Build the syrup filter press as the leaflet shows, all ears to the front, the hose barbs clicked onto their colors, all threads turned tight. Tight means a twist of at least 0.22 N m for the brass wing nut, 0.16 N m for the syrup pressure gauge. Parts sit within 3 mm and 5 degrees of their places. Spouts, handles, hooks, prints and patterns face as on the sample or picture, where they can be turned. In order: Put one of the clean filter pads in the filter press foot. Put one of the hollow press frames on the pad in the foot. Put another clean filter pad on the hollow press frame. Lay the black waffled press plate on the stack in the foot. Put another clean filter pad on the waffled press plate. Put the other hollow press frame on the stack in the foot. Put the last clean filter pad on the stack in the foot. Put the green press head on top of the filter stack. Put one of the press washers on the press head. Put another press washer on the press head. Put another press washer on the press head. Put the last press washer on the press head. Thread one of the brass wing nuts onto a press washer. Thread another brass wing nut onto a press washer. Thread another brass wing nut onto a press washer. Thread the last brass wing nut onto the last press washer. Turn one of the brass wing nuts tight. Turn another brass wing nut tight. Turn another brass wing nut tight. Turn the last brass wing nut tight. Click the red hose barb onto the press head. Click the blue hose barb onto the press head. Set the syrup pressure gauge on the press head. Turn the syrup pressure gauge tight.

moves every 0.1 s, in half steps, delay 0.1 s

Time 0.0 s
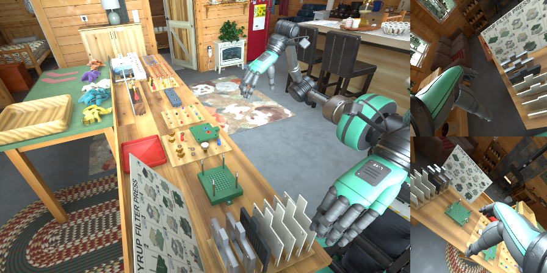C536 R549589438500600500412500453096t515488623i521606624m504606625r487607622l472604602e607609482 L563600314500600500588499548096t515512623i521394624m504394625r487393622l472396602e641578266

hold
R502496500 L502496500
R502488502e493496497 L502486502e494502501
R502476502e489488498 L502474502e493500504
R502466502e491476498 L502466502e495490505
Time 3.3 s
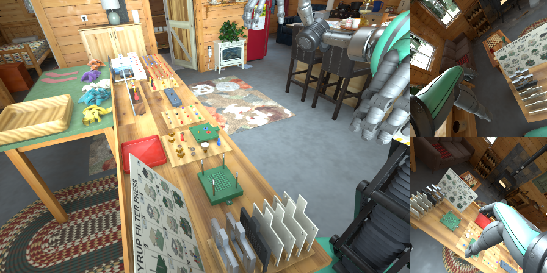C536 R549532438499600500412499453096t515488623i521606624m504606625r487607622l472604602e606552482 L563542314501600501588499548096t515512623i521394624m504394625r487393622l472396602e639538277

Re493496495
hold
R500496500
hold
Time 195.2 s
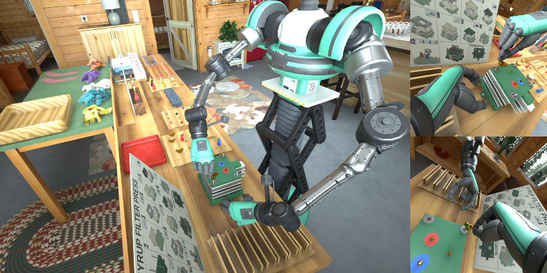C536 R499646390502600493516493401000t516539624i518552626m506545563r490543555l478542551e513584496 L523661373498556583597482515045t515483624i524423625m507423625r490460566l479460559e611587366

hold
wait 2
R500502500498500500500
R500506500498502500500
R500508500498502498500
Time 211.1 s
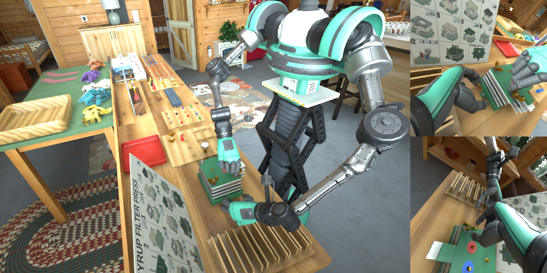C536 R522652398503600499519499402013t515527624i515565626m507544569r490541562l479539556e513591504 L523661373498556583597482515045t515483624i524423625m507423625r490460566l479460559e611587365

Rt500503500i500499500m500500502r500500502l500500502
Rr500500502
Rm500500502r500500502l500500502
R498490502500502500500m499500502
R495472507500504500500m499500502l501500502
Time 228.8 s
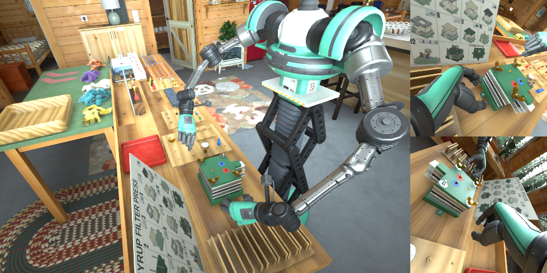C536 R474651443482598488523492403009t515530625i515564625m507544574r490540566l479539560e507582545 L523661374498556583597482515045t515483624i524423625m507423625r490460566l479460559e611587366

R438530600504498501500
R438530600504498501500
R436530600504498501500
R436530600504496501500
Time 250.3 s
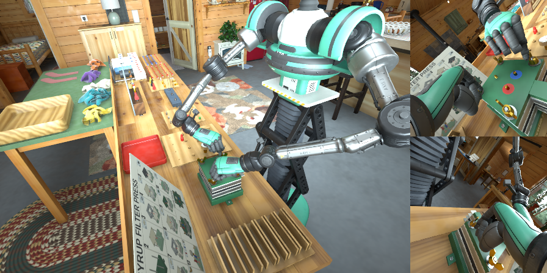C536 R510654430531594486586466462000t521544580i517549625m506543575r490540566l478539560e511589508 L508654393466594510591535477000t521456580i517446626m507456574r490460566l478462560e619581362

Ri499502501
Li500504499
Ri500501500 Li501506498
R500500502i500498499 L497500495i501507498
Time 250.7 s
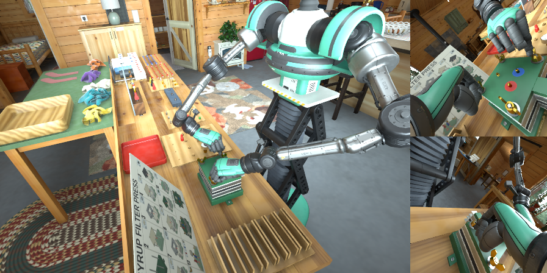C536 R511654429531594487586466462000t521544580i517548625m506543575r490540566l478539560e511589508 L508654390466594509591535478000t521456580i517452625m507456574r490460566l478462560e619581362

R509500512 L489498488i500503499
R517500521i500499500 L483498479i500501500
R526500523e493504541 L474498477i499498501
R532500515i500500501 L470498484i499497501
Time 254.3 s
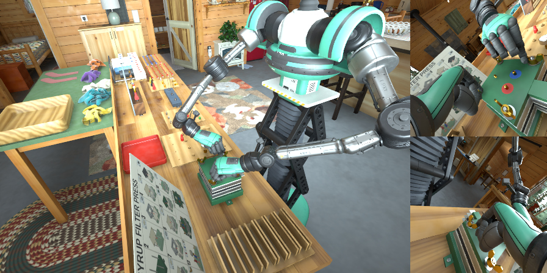C536 R510655427531594486586466462000t521544580i516554626m506543575r490540566l478539560e511589506 L508654393466594509591535478000t521456580i517448625m507456574r490460566l478462560e619582362

Ri501493498 Li502511496
Ri501492497 Li502512496
Ri501491497 Li502512495
Li502513494
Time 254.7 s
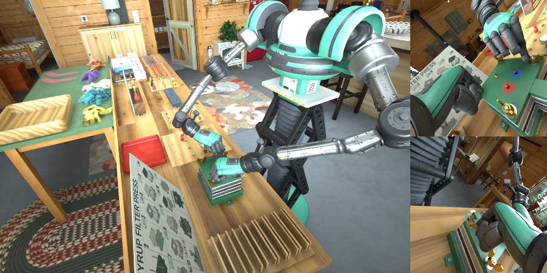C536 R511655427531594486586466462000t521544580i516553626m506543575r490540566l478539560e511589506 L508654392466594509591535478000t521456580i517450625m507456574r490460566l478462560e619582362

Ri502490497 Li502513494
Ri502490497 Li502512495
hold
Ri502490496 Li502507496
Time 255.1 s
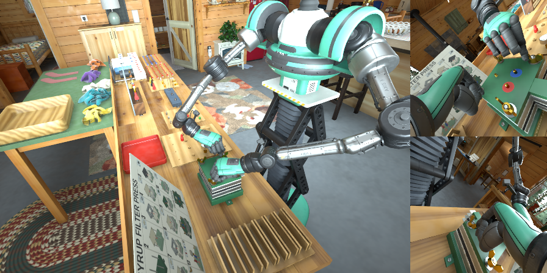C536 R511655427531594486586466462000t521544580i517551625m506543575r490540566l478539560e511589506 L508654392466594509591535478000t521456580i519460622m507456574r490460566l478462560e620582362

Ri502489496
R496502511500502500500 L497498497500506498500
R497500513 L498498500500512500500i499494503
R496500517502504500500i501489496 L495498505500514502500i498490505
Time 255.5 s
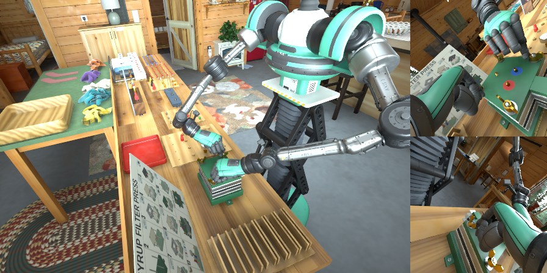C536 R511655427531594486586466462000t521544580i517550625m506543575r490540566l478539560e511589507 L508654391467594510590535475000t521456580i520465618m507456574r490460566l478462560e617578360

R496502519502504500500i501489496 L496500509500516500500i498489505
R496502519500504500500i502488495 L497496497498514500500i498489505
R496502519500504500500 L494496491498512500500i498488505
R496502521502504500500i502488495 L494496489498512498500i498488504
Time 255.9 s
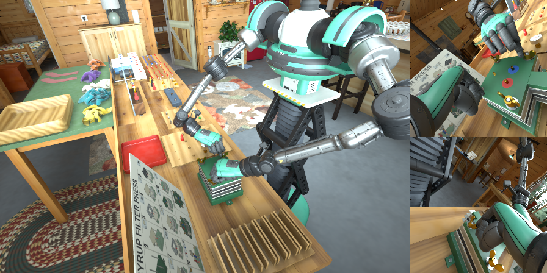C536 R511655427530594485584466459000t521544580i517549625m506543575r490540566l478539560e511590510 L509655390467594513587535466000t521456580i519460622m507456574r490460566l478462560e606565357

R498502521502502500500 L492496492498514498500i498490504
R498502521500502500500i502489496e493498522 L490494494500514500500i498488504
R501500522500510500500 L489494498500518500500
R504500526502524500500i502487495 L494498501500530500500i499493502e446474514
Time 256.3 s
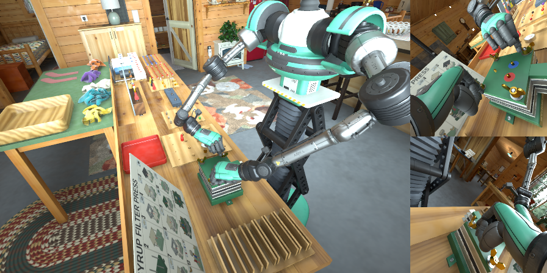C536 R510655428530594484583466456000t521544580i517550625m506543575r490540566l478539560e510590514 L508655388469594516583535457000t521456580i517450625m507456574r490460566l478462560e596556358

R504502530502534500500i503486494 L494496501498536500500i499496501e449480517
R506502529500538498500i503486494 L496496501498538498500i499497501e455494518
R510502528500536498500i502485494 L494494499500540498500e461508519
R520504536502534498500i498485494 L496498501500540498500e465518520
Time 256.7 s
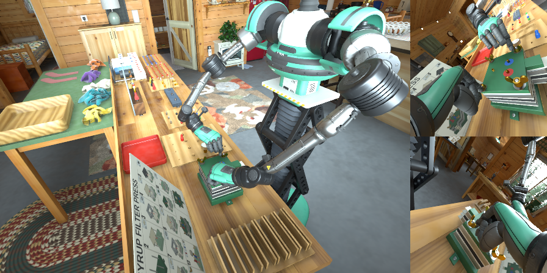C536 R509654428524594475568466435000t521544580i522551626m506543575r490540566l478539560e510592528 L506655386474594523569535437000t521456580i516447626m507456574r490460566l478462560e586555361

R521504540503528497500i496487494 L501496504498532500500i501504499
R514504536503514497500 L502494510498516500500i501506498
R512504526502502498500
hold
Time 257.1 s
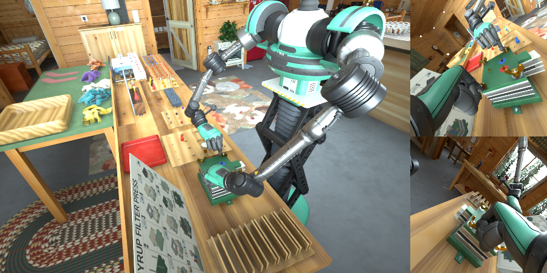C536 R510654431520594472556466424000t521544580i517551626m506543575r490540566l478539560e511592536 L506655387480594528556534425000t521456580i517451625m507456574r490460566l478462560e582557364

R516504517 Li500501500
L505496503
Ri503484493
Ri503483493
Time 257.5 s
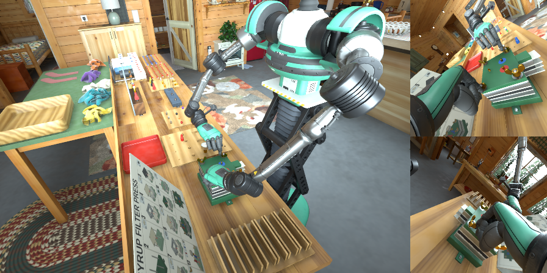C536 R510654430520594472555466424000t521544580i517550625m506543575r490540566l478539560e511592536 L506655386480594528556534425000t521456580i517452625m507456574r490460566l478462560e582557364

hold
hold
Ri504482492 Li500499500
L504494507
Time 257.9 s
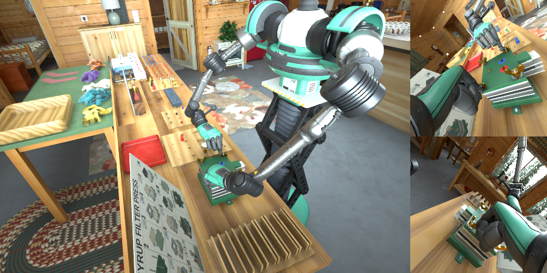C536 R510654430520594472556466424000t521544580i517549625m506543575r490540566l478539560e511592535 L506655386480594528556534425000t521456580i517453624m507456574r490460566l478462560e582557364

L505494511i500499500
hold
Li500498501
Li500498501
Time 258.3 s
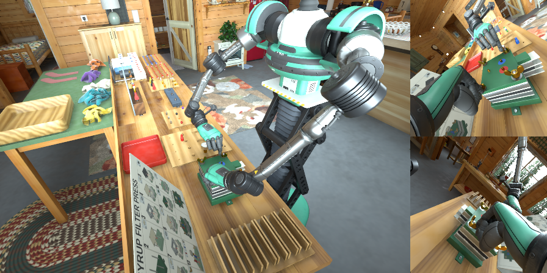C536 R510654430520594472556466424000t521544580i517549625m506543575r490540566l478539560e511592535 L506655387480594528556534425000t521456580i518454624m507456574r490460566l478462560e582556364

hold
Ri504482492 L501488504e509500496
Ri504483492 L499474504e514498491
L499466504500496500500e524492487
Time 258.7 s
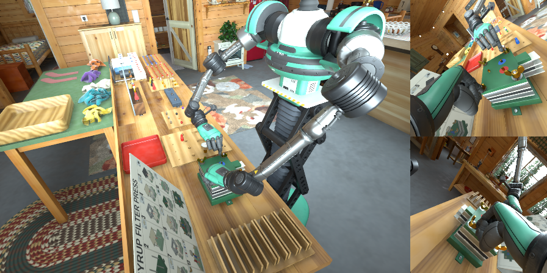C536 R510654430520594472556466424000t521544580i517549625m506543575r490540566l478539560e511592535 L506653386480594528556534425000t521456580i518453624m507456574r490460566l478462560e584556363

L502462510500488500500e535484482
Ri504482492 L504470518500476500500e547486479
Ri504484493 L503482524500462502500e556504477
L504494528500452502500e563516480
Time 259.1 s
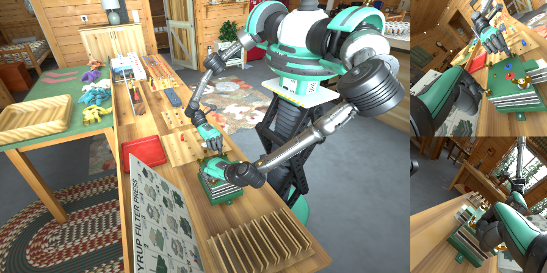C536 R510654430520594472556466424000t521544580i517549625m506543575r490540566l478539560e511592535 L505647388476594525566534433000t521456580i518453624m507456574r490460566l478462560e594554358

L507500531500448502500e564530484
L504494530498450502500e566546492
L506500529500456500500
Ri504484493 L505496521500464500500
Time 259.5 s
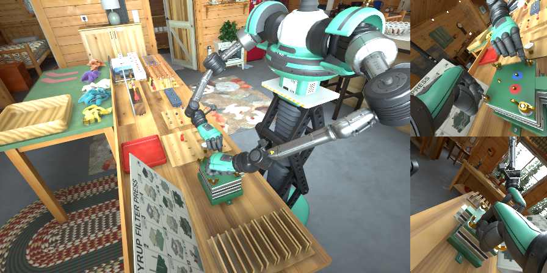C536 R510654430520594472556466424000t521544580i517549625m506543575r490540566l478539560e511592535 L505648393469594515586535462000t521456580i518453624m507456574r490460566l478462560e607564356

L505500515498472500500
L503496512498480500500
hold
hold
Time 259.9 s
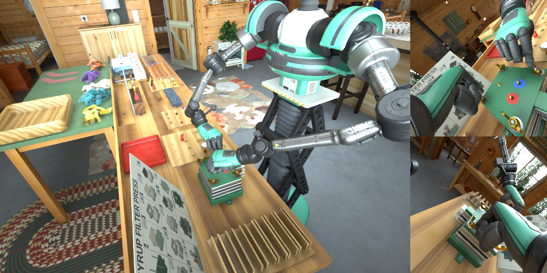C536 R510654430520594472556466424000t521544580i517549625m506543575r490540566l478539560e511592535 L505648395467594508592534478000t521456580i518453624m507456574r490460566l478462560e613572358

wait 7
Ri503485493
L504496507
hold
Ri503486494
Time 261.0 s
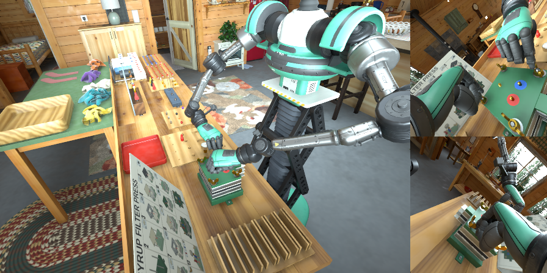C536 R510654430520594472556466424000t521544580i517549625m506543575r490540566l478539560e511592535 L505648395467594508591534478000t521456580i518453624m507456574r490460566l478462560e613572358

Ri502487494
hold
Ri502487495 L505508505498500502500
Ri502489495 L507520505
Ri502487495 L511526504
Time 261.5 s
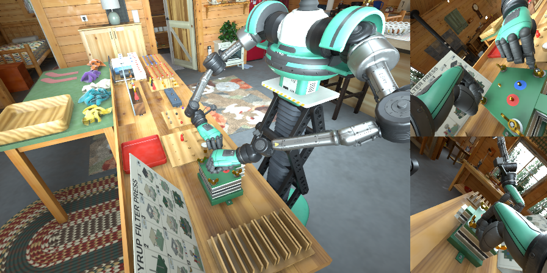C536 R510654431520594472556466424000t521544580i517551625m506543575r490540566l478539560e511592536 L505650395467594508591534478000t521456580i518453624m507456574r490460566l478462560e614575359

Ri503485494 L510524500
L512514497
L514504497
L511498494
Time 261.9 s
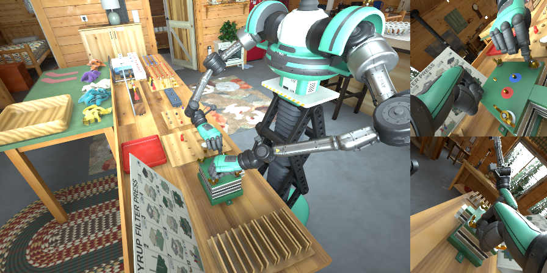C536 R510654430520594472555466424000t521544580i518551625m506543575r490540566l478539560e511592535 L507654394466594508591535478000t521456580i518453624m507456574r490460566l478462560e615577360

Ri501485493 L509498494
L507496494
Ri500485493 L505496497
Ri498488494 L506494499i499500500
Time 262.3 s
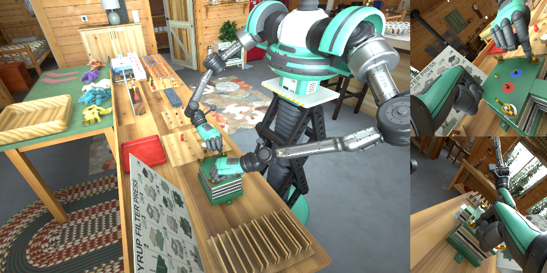C536 R510654429520594472555466424000t521544580i522547624m506543575r490540566l478539560e511592535 L508655392466594509591535478000t521456580i518452625m507456574r490460566l478462560e616576360

Ri499487494 L506494499
hold
Ri503485494
Ri503485494
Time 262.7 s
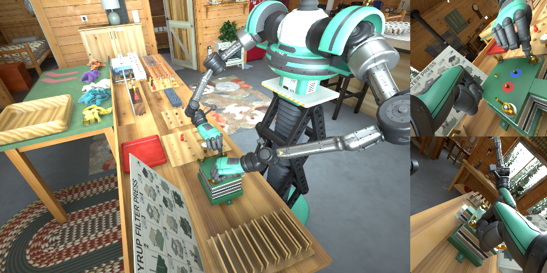C536 R510654431520594472556466424000t521544580i517550625m506543575r490540566l478539560e511592536 L508654392466594508591535478000t521456580i517451625m507456574r490460566l478462560e616576360

Ri503485493
hold
Ri503487494 Li500502499
Ri502488495 L502496500498500500500
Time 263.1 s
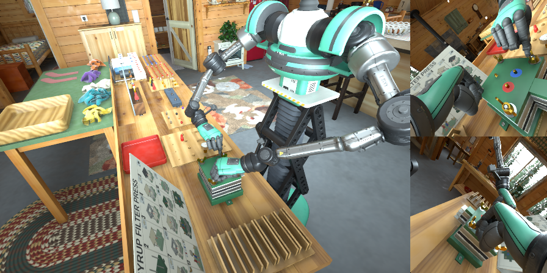C536 R510654430520594472556466424000t521544580i517548624m506543575r490540566l478539560e511592535 L508654392466594509591535478000t521456580i517451625m507456574r490460566l478462560e616576360

L502496498498512500500
Ri501488495 L501496494498524500500i499500500
L500496490498530500500
Ri497489494 L501494487498530500500i499500500
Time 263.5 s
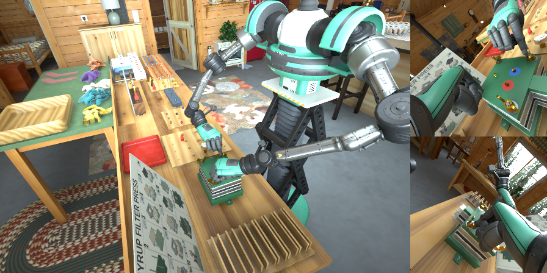C536 R510654428520594471555465424000t521544580i524545624m506543575r490540566l478539560e511592535 L508655392467594513587535467000t521456580i517452625m507456574r490460566l478462560e610569357

L499494484496530501500i500502500
Ri499490495 L496494482496530501500
Ri503488495 L494496481498532498500i500503499
Ri503487495 L493496479498534498500
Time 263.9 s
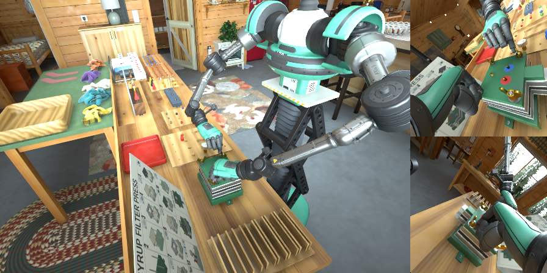C536 R510654431520594472555465424000t521544580i517548625m506543575r490540566l478539560e511592536 L508654392470593519579536449000t521456580i517452625m507456574r490460566l478462560e602564357

L493496477498534500500
L491496477498534500500
L487496478496534501500
L485496479496532501500
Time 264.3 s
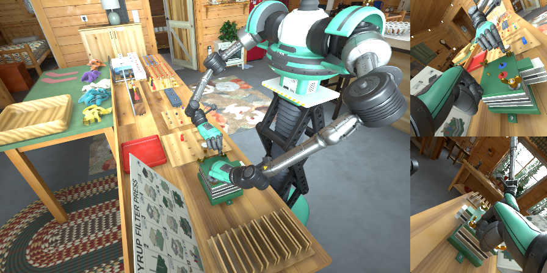C536 R510654431520594472556466424000t521544580i517547624m506543575r490540566l478539560e511592536 L508655390478593528560536428000t521456580i517452625m507456574r490460566l478462560e590562361

L487494480496520501500
Ri502489495
hold
Ri501489495 Li500504499
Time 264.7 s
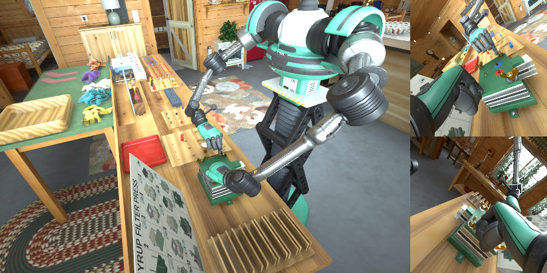C536 R510654431520594472556466424000t521544580i519547624m506543575r490540566l478539560e511592535 L508655389482594530550535421000t521456580i517451625m507456574r490460566l478462560e586563363

Ri499490495
hold
Li501505498
Ri496496498 Li501506498
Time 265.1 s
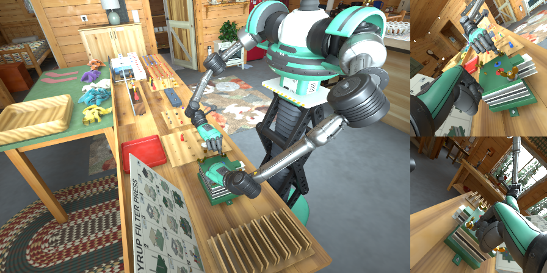C536 R510654428519594471555465424000t520542581i523541622m506543575r490540566l478539560e511592535 L508655388482594531550535421000t521456580i517450625m507456574r490460566l478462560e586562363

R515508531i497494497
R507506515i497497498 L498492500
R502500489i501494497 L508488507i500505498
R500486480i500496498 L511472506e529488483
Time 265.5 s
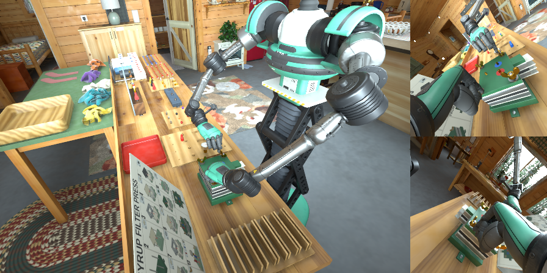C536 R510654431521594472556466425000t521543581i519540621m506543575r490540566l478539560e511592534 L507654389481594529551534421000t521456580i518455624m507456574r490460566l478462560e587561362

R493470479 L515458505500496500500i500499500
R476468477500502502500i499502501 L531466522500488500500i499496501
R455474471500506500500i499506502 L553484544500480502500
R439486466500510500500i499504502e490488453 L565496553502476502500i499497501
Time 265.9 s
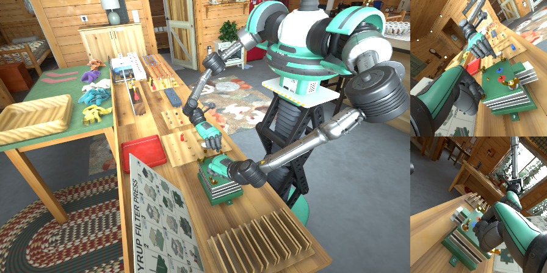C536 R507649425520594473556466424000t521543581i519540622m506543575r490540566l478539560e509590529 L513647393479594527555534424000t521456580i518454624m507456574r490460566l478462560e600557357

R432496462500512500500i499506502e494488444 L567500553502476500500i500499501
R439502464500510500500e498490445 L555502543500480500500
R455502471500508500500i499503501 L539502530500486500500i500501500
R474500485i500499500 L522500516502492500500
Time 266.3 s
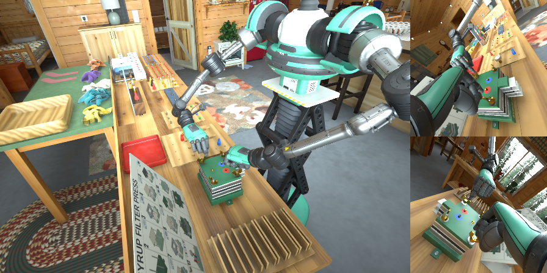C536 R493648418519594472550466420000t521544580i517546624m506543575r490540566l478539560e508588518 L525647403474594523567535435000t521456580i517452625m507456574r490460566l478462560e613557355

R491498496i500499500 L508500507
R500500500498500502500i500501500
hold
R500500502
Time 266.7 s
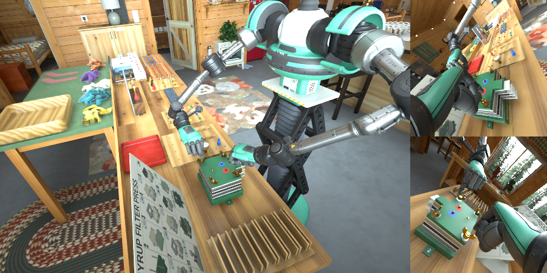C536 R491648417518594471549466420000t521544580i518546624m506543575r490540566l478539560e508588517 L527647404474594524569535436000t521456580i517453624m507456574r490460566l478462560e614557355

Ri500502501
Ri500502501
hold
hold
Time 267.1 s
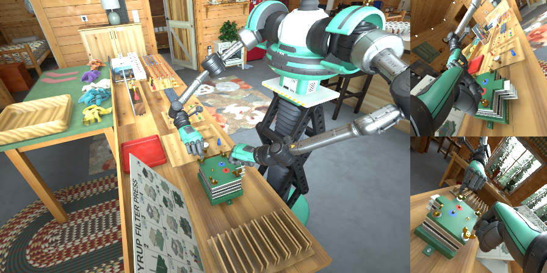C536 R491648417518594471549466420000t521544580i518547624m506543575r490540566l478539560e508588517 L527647404474594524569535436000t521456580i517453624m507456574r490460566l478462560e614557355

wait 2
L500500498
L497502497
L497502497
hold
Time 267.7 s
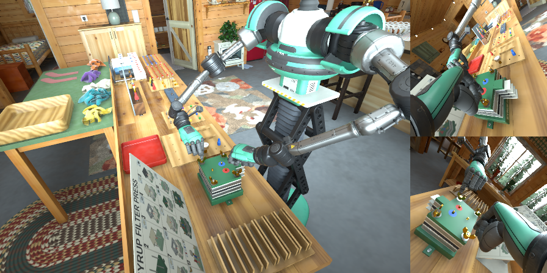C536 R491648417518594471549466420000t521544580i518548624m506543575r490540566l478539560e508588517 L527648404474594524569535436000t521456580i517453624m507456574r490460566l478462560e614557355

L500500500
hold
R500502500 L500502500
R500512498 L502512500500506498500
R498520498 L504522499498512498500
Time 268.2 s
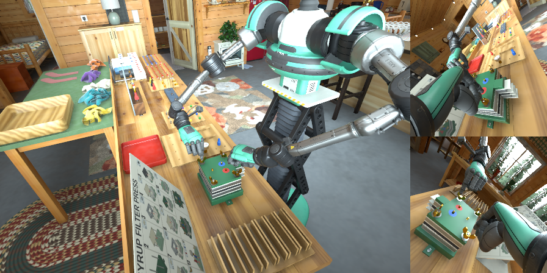C536 R491649417518594471549466420000t521544580i518548624m506543575r490540566l478539560e509589516 L527648403474594524568535436000t521456580i517453624m507456574r490460566l478462560e613558355

R494524499 L506524499
R492520500 L508522498
R488512503 L512512497
R485504505 L515506495
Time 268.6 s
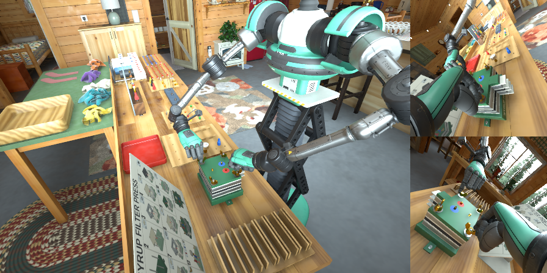C536 R490654416518594471549466420000t521544580i518548624m506543575r490540566l478539560e510590513 L528653403476594524565534432000t521456580i517453624m507456574r490460566l478462560e612560355

R482500512 L516500488
R482500520 L514500481
R490500527 L505500474i500501500
R500500529i500497499 L494500473
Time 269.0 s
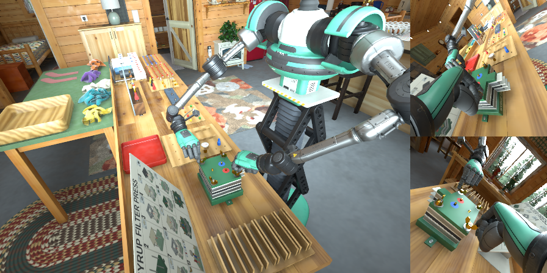C536 R487654419518594471549466420000t521544580i517550625m506543575r490540566l478539560e509589514 L531653400476594524565534432000t521456580i517450625m507456574r490460566l478462560e615559355

R514500528 L482500473
R527502521i500496499 L471500480500500500500i500502499
R535502511 L462498488
R539502500i500497499e499502523 L461498500i500499500
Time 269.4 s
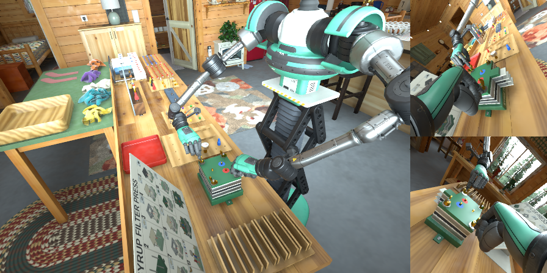C536 R490654424517594471549466420000t521544580i517547624m506543575r490540566l478539560e510591522 L527654396476594525565534432000t521456580i518456623m507456574r490460566l478462560e611560355

R536502488 L468498511500500500500i499496502
R526500478 L478498521i499494502
R515498474 L492498528
R500498471i499503501 L505500532i499496501
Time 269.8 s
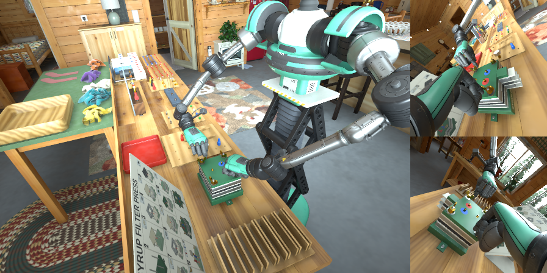C536 R496654421518594471549466420000t521544580i518543623m506543575r490540566l478539560e510591522 L521654398476594524565534432000t521456580i518455623m507456574r490460566l478462560e606561356

R488498472i499504501 L518500527i500498501
R477498478 L529500520i500498501
R467498489i499506502 L535502511
R463498498i498507502 L535502502i499500500
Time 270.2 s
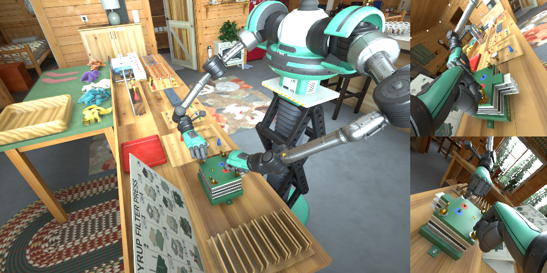C536 R493654416518594471549466420000t521543580i518544623m506543575r490540566l478539560e510590514 L525654403476594524565534432000t521456580i517450625m507456574r490460566l478462560e610561355

R463498510i499504501 L530502489i500501500
R470500521i499503501 L524500480i500502499
R480502529 L513500475
R495502532 L498500472i500502500
